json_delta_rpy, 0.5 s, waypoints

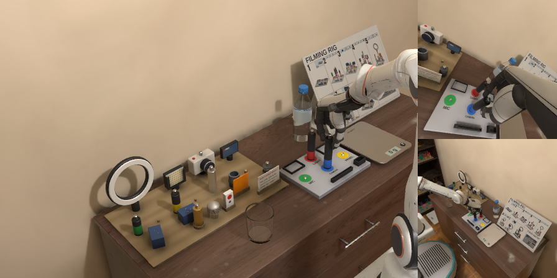R 544 -263 932, 1 0 -100, 97 -25 1, 14, tips 15 42 177, 29 90 178, 10 63 99, -14 59 88, -31 57 80. Base. Camera -320 829 1862, 67 -49 -55, -62 -78 -7

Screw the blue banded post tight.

{"arm": {"position": {"x": 0.1, "y": -0.3, "z": 0.1}, "grip": 0.00, "thumb": {"thumb_x": -5.3, "thumb_y": 17.0, "thumb_z": -1.3}, "index": {"index_x": 6.4, "index_y": -16.7, "index_z": -2.4}, "middle": {"middle_x": 0.0, "middle_y": -0.1, "middle_z": 0.0}, "ring": {"ring_x": -0.1, "ring_y": 0.1, "ring_z": -0.5}, "little": {"little_x": 0.5, "little_y": 0.0, "little_z": 0.1}}}
